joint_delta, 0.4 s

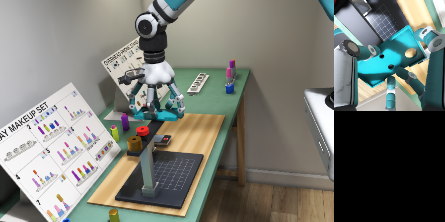R joints 13 23 105 0 50 86, 568 -119 227, 2 0 -100, -17 -99 0, 46, tips 0 -40 145, 71 -21 147, 12 16 140, -16 28 145, -71 -23 147. Torso joints 684. Base. Camera 343 847 670, 19 -89 -42, -98 -16 -10

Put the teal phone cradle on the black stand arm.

R498496507502493495481t500506498i476504501m500500500r503482493l522507501 B500500500
